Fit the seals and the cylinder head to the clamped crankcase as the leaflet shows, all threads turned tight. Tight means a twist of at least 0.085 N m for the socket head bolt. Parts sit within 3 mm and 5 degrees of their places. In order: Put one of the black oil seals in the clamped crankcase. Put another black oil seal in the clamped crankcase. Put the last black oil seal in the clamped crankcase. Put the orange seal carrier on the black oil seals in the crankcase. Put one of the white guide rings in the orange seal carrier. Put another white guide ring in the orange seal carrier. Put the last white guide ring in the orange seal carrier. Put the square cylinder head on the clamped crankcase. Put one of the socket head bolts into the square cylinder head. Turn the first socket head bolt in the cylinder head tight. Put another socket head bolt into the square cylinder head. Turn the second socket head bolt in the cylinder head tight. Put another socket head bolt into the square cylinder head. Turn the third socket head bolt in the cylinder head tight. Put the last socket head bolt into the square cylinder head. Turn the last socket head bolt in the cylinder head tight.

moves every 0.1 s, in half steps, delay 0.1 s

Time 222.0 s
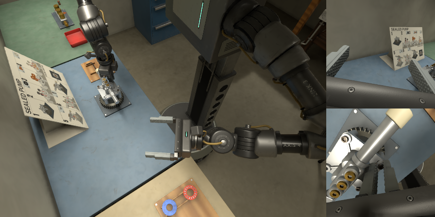C558 R438691412500600500484500599013e419585458 L490642315401507508508505600111e617615298

R500500500500374500500e502488495
R500500500500374500500
R500500500500374500500e500504500
R500500500500374500500e496502506
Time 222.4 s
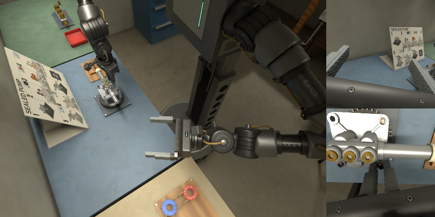C558 R438691412500600500413500549013e419583456 L490641315401507508508505600111e617615298

R501500502499374498500
R500498500499374498500e499500503
R500500500500374500500
R500500500498372501500e498504505
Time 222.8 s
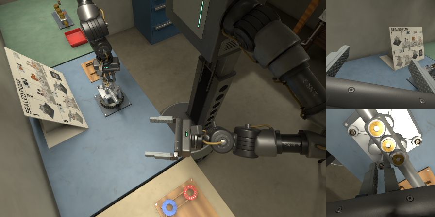C558 R438691413500600500407501463013e419583456 L490642315401507508508505600111e617615298

R500498500498372501500
R501500502500374500500
R500500500500374500500
R500500500500376500487
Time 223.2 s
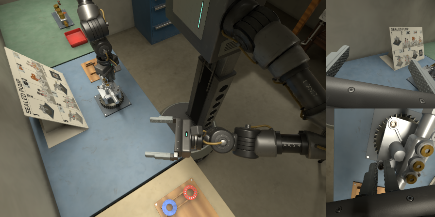C558 R438691413500600500471500404013e420581455 L490641315401507508508505600111e617615298

R500498500500412500500
R500498500500460500500
hold
R500498500500504500500
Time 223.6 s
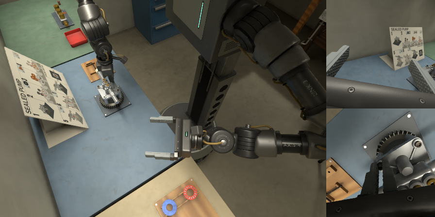C558 R438691413500600500521500402009e421579454 L490641315401507508508505600111e617615298

R500498500500540500500
R500498500500588500500
R500498500500618500500
R500498500500626500500
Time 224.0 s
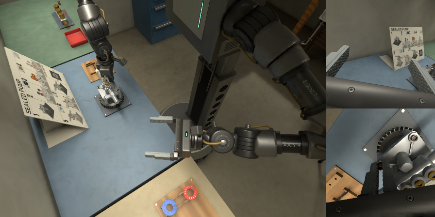C558 R438691413500600500481500402009e419582456 L490642315401507508508505600111e617615298

R500498500500626500500
R500498500500628500500
R501498502500626500500
R501498502500626500500e495520513
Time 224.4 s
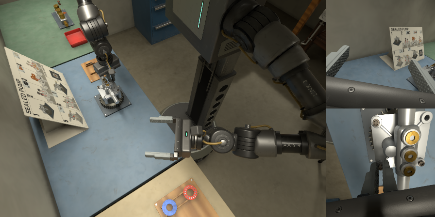C558 R438691412500600500412500453009e418588459 L490642315401507508508505600111e617615298

R501498502500628500500
R501498502500628500500
R503498501500626500500e498516510
R503498501500626500500
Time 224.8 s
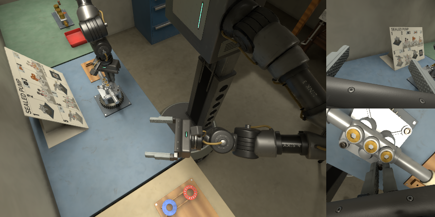C558 R438691412500600500408500540009e417592461 L490642315401507508508505600111e617615298

R503498501500628500500
R503498501499626498500
R503498501499626498500
R504498500500626500500e500500500
